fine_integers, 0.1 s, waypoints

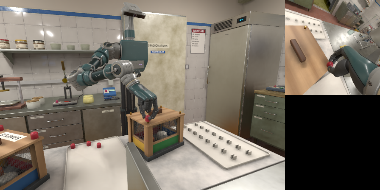R 611 -80 200, 0 0 -100, 70 71 0, 14, tips 15 31 124, 24 61 125, 7 61 125, -10 43 56, -22 41 51. Base. Camera 1166 -285 406, -93 31 -19, 32 95 -2
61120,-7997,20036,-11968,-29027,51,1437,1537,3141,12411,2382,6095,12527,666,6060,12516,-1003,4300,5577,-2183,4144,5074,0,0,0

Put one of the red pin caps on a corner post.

61105,-7940,19473,-12109,-28988,54,0,1686,4488,11964,2298,5342,12256,624,5319,12223,-1015,4327,5558,-2144,4144,5072,-4,40,6
